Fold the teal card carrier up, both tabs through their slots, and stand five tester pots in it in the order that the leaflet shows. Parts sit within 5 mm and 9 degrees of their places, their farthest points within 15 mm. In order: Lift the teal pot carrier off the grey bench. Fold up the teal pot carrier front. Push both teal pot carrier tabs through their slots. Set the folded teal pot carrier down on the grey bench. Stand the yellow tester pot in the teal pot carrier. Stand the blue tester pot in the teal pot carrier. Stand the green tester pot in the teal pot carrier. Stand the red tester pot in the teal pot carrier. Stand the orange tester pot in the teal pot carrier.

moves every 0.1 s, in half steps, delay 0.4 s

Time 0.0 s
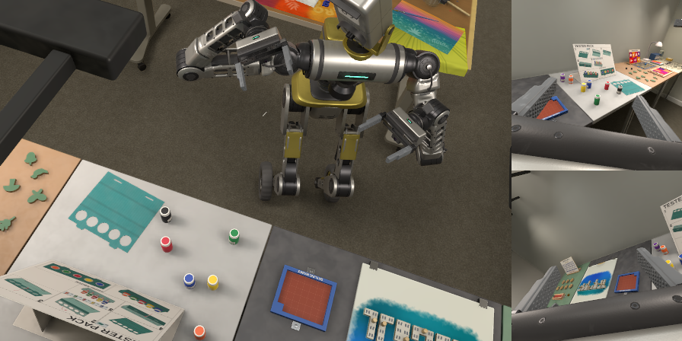C559 R526689430516507402410543489110e472741489 L601726412414507450451509587110e677788449

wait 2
R499502496
R496504490503500500500
R495508483504498499500
R494510478506498498500e502508487
R493514471507498499500e502510485
R494516466508496501500e504508483
R493522458510496499500e504514480
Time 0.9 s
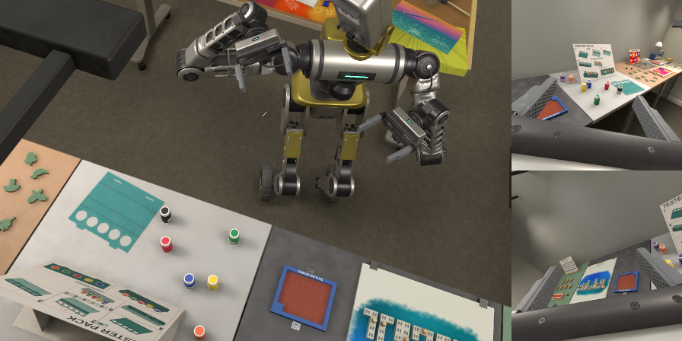C559 R526690429516508402410543489110e472742489 L601726412414507450451509587110e677788449

R493528453511496501500e506512479
R496532447513494502500e507512475
R501538443514494504500e507510475
R506544441514494504500e509514471
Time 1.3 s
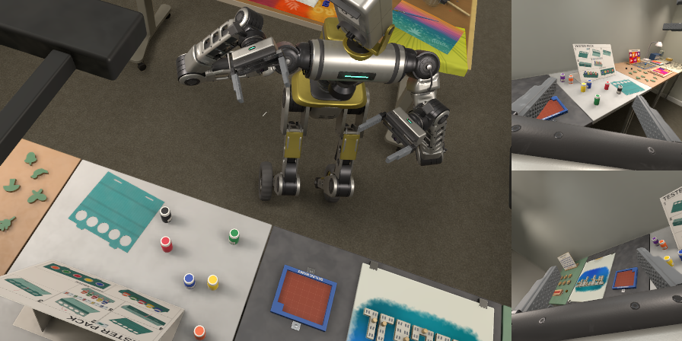C559 R524693421519514403411544489110e473744486 L601726412414507450451509587110e677788449

R509548438515492505500e511514467
R514554434517492507500e511510467
R520560435516492509500e512510465
R525564438516490512500e512506468
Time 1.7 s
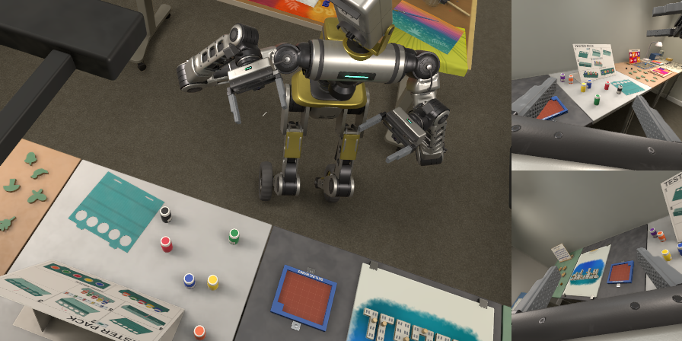C559 R523701409522524405411543490110e474746481 L601726412414507450451509587110e677788449

R528566441516488515500e513504467
R530568444516490515500e513500467
R533572447515490516500e516502464
R534572451514488519500e515500468
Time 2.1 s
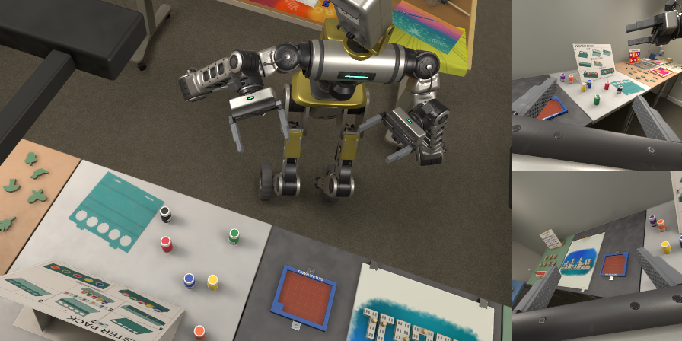C559 R527713395526537411409539489110e476749474 L601726412414507450451509587110e677788449

R532570455513488521500e516498467
R531566462510490520500e516494470
R529566469510490520500e514494474
R524560473510490520500e513492478
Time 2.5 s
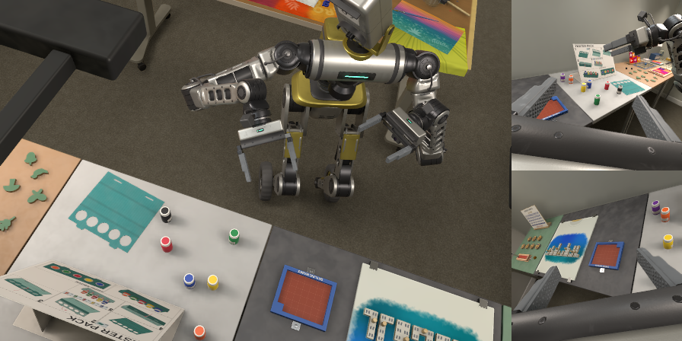C559 R534728383528551418405529485110e480749466 L601726412414507450451509587110e677788449

R521554476509492519500e513494478
R517548480507494517500e513490478
R514540485506494516500e508494485
R509532489503494513500e508494488
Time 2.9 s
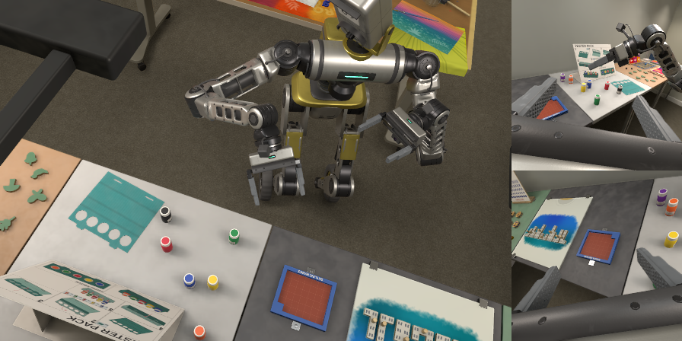C559 R540741375526560425403517480110e483748459 L601726412414507450451509587110e677788449

R506526492504494510500e505498493
R506518495504496507500e503498495
R503510497e503494495
hold
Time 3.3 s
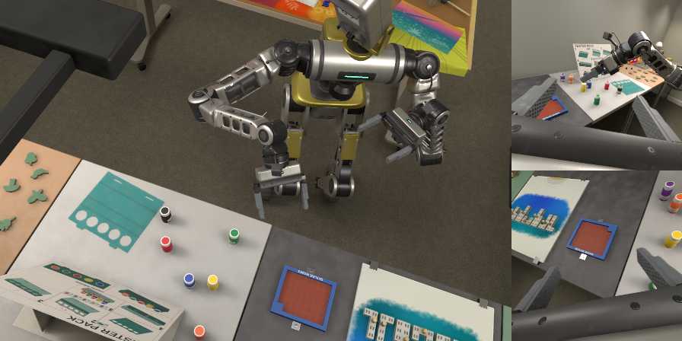C559 R544753371521569430403504475110e486746455 L601726412414507450451509587110e677788449

hold
R500500500
hold
L500500497500500500460
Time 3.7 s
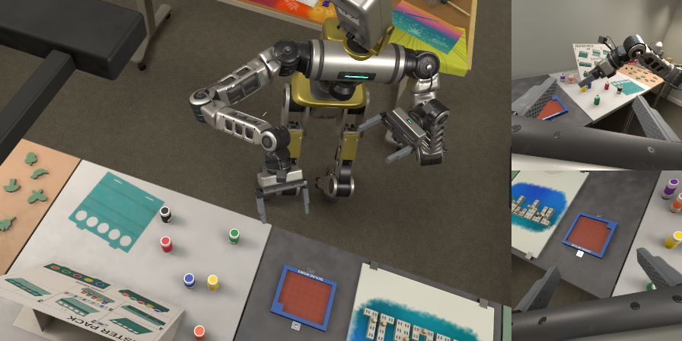C559 R545756369519571432404500473110e487746453 L601726412414507450451509587110e677788449

L500500482504504502460
L500502460510508505460
L500504436514510506480
L501502419518514508500
L501502408521516508500
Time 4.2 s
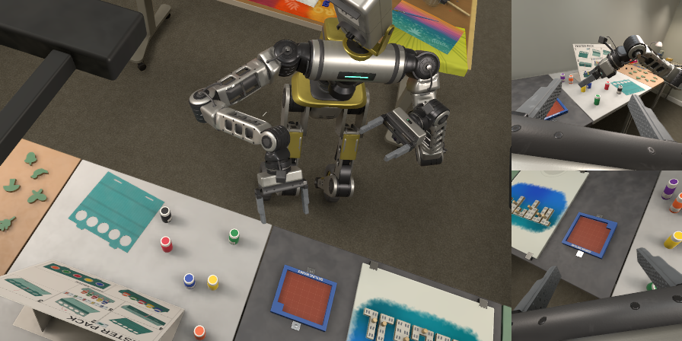C559 R545756369520571432404500473110e486746453 L601726412414507450451509587096e677788449

L501502405521516508500e476468467
L501504411521514508500e472466466
L499504418519514507500e476464467
L501504435515510505500e482468473
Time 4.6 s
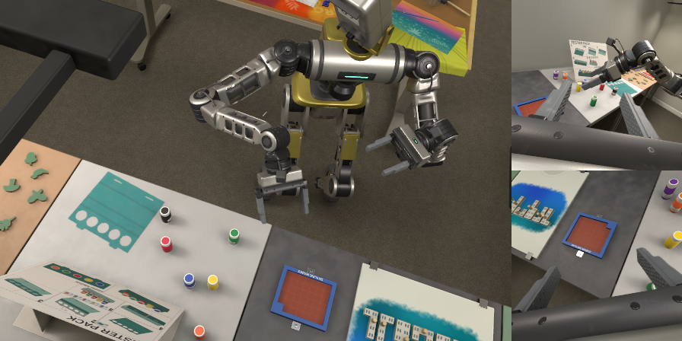C559 R545756369520571432404500473110e486746453 L601727397409508460460495591070e676786446

L501502456511506504500
L501502480
L500500494
hold
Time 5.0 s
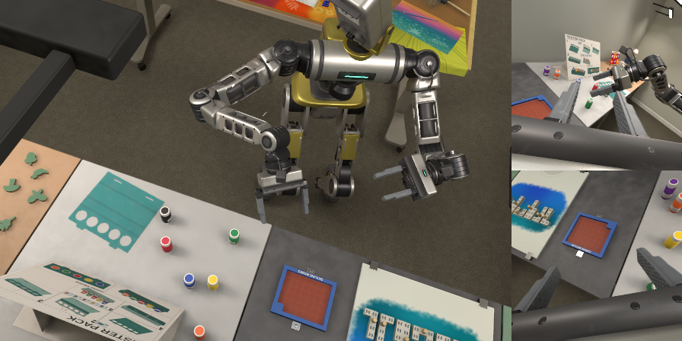C559 R545756369520571432404500473110e486745453 L601727380405508471470481594050e671778439

hold
B502500496
B508500486
B516500471
R497502500 L497502497 B524499456
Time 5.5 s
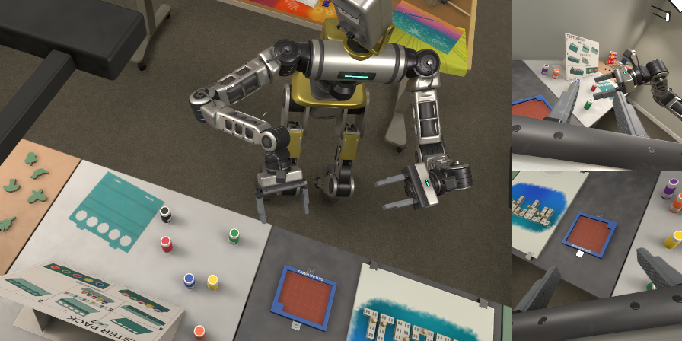C559 R545756369520571432404500473110e486745453 L601727374404508474473476593050e669775436

B530498444
R497502500 B535498436
L497500500 B538498431
R499500499 B539498429
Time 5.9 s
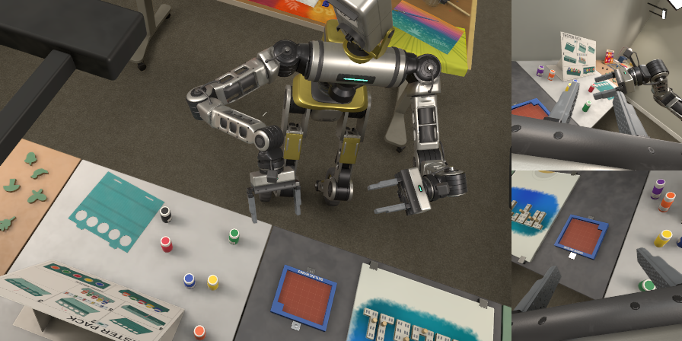C559 R536756369515571431402500479110e484745455 L593727370402508480479476595050e666775430

B537497431
B533498438
B528498447
B522499459
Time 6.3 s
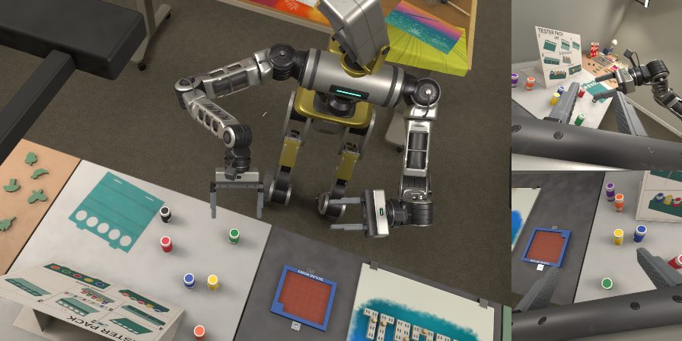C559 R512756369503571429400500496110e474745464 L568727360400508497495476597050e648775405

R503500500 L503500500 B515500473
B507500488
R504498499 L506498500 B508500494
L503498500 B520500489
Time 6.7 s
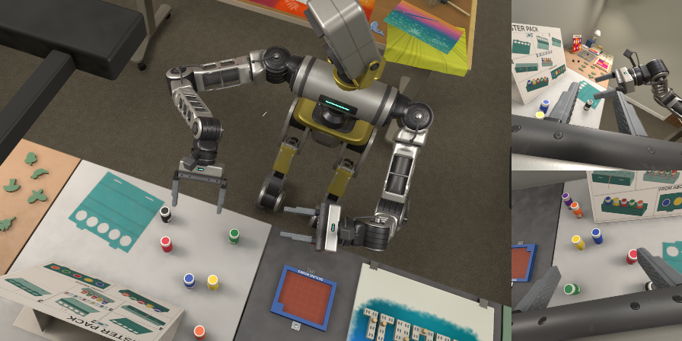C559 R483756374489571430401501516110e467745474 L536727354402508518515476596050e626775383

B536499480
R496506496 B548499473
L496502498 B554499469
R499500501 B554499469
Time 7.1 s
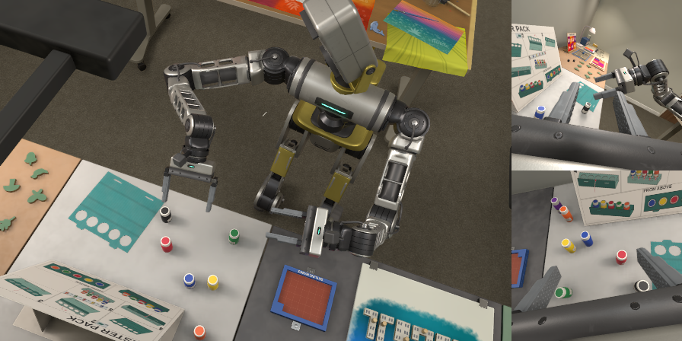C559 R477756375486570430402500520110e464745476 L529727353403508522520476595050e619775377

B548498473
B536499479
B520500488
R506498500 L505498503
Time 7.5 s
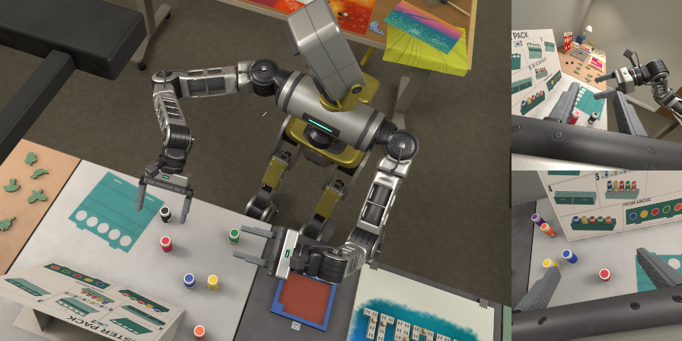C559 R459756366480571432404500529110e456745469 L509727339405508530527476593050e602775358

hold
R501498501
L499500499
hold
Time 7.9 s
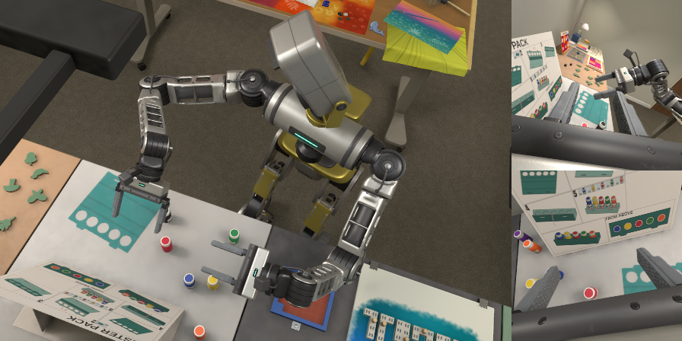C559 R446757361477571433406501534110e448745464 L495728332407508535532476592050e587775344

hold
hold
R486516505507502496500
R471534512516502494460
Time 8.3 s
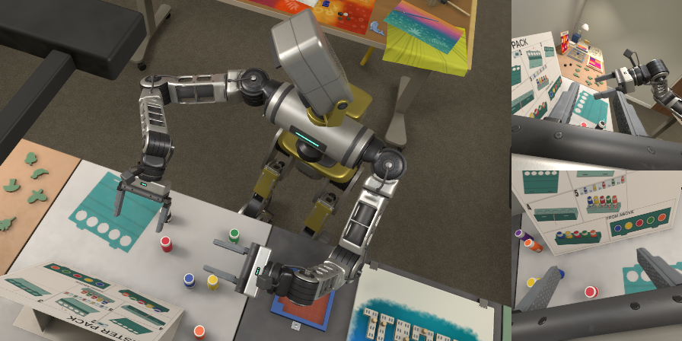C559 R447756362477571433406500533110e448745464 L496727333407508535532476592050e588775344

R456552517523504490460
R446562521529506488460
R441566523531506486460
R439566525532506488460
R442566525533506486460
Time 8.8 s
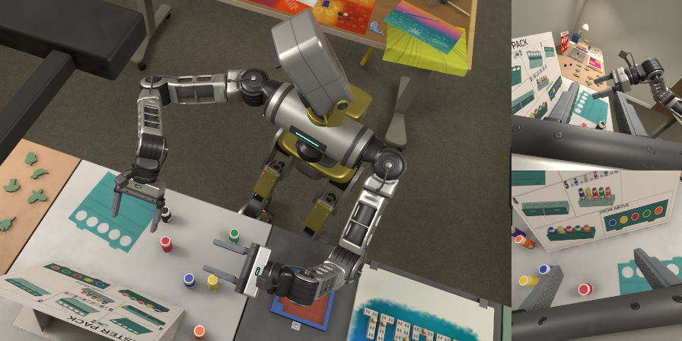C559 R444760363478575438406501534102e448746464 L496727332407508535532476592050e587775344

R442566525533506486467
R442566525532508488500
R446568524532508488500
R458570519532506488500
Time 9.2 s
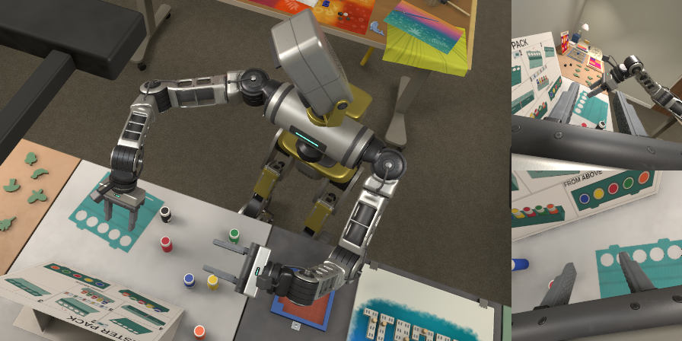C559 R430776369485590460408502539047e449747460 L496727333407508535532476592050e587775344

R471570515529506488500
R485560510523506490500
R494542508517504495500
R498520504
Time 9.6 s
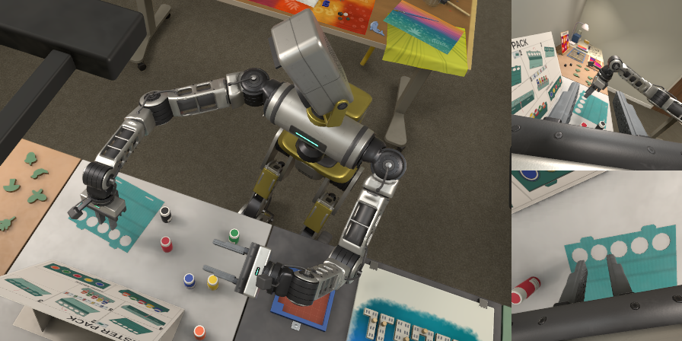C559 R418790374494598484410502544029e450747450 L496727333406508535532476592050e587775344

R499506501
hold
hold
R500516500
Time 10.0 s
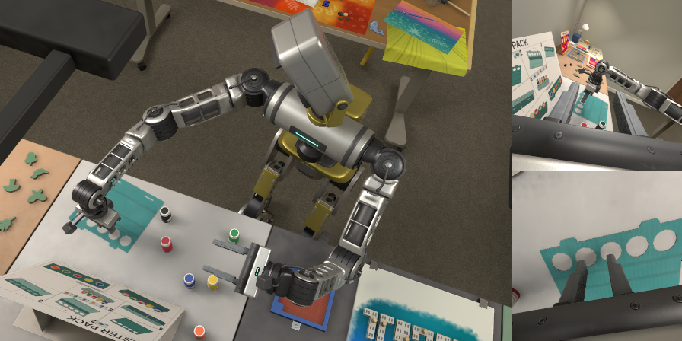C559 R416802376500600500412500547029e454748437 L496727332407508535532476592050e587775344

R500532500
R500538500
R500532500
R500518500
hold
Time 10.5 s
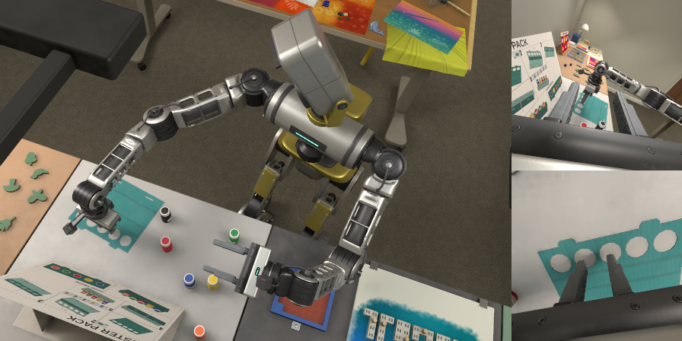C559 R416802376500600500412500547029e454749437 L496727332407508535532476592050e587775344

R499510501501500499478
hold
hold
R500510500
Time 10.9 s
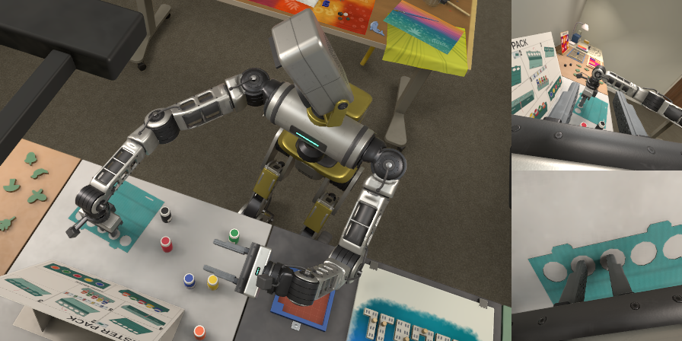C559 R416809376500600499412500547029e455751436 L496727333407508535532476592050e587775344

hold
R500510500500500500495
hold
hold
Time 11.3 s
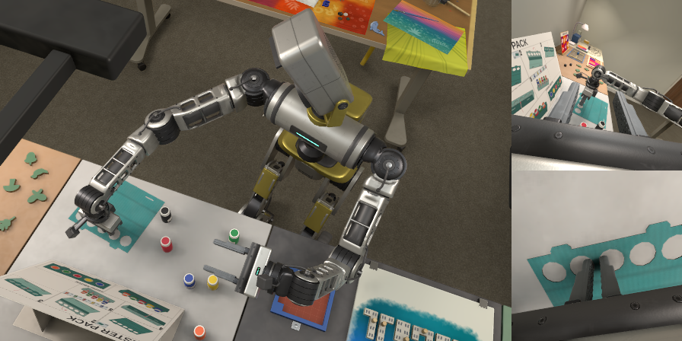C559 R415809376500600500412500547011e455751436 L496727333407508535532476592050e587775344

R500490500494500502500
R500468497490502506500
R499444496485502508500
R502432490484498506500
R504422486481494506500
R508414479480492507500
R516408473478494506500
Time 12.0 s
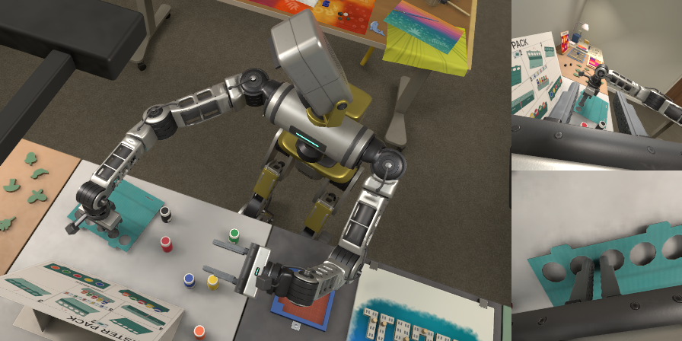C559 R415806376497600496412500548011e454751440 L496727332407508535532476592050e587775344

R522406464474494504500
R532410458470494505500
R541414453468498507500
R550422448468502507500
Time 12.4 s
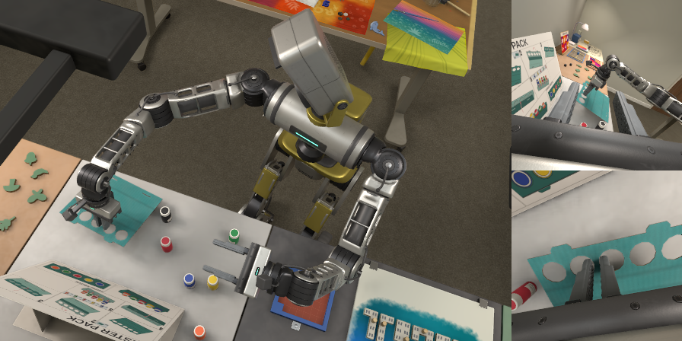C559 R417787372492598480410501544011e451747447 L496727333407508535532476592050e587775344

R557428444470506508500
R561432446471508512500
R563434447473510518500 L500504500
R561434451478510520500 L497520500507504499500
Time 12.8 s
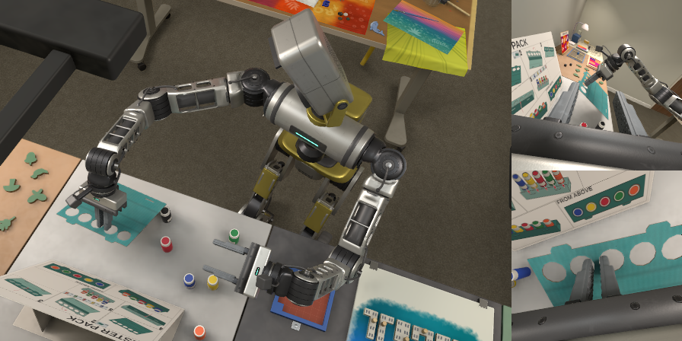C559 R424767362488590459409507541011e450743450 L496727333407508535532476592050e587775344

R560430453479510521500 L493542498513510497470
R557428452479510521500 L487566498520516496500
R555428451480512520500 L485582498526520493500
R551432452481512517500 L485588498529520493500
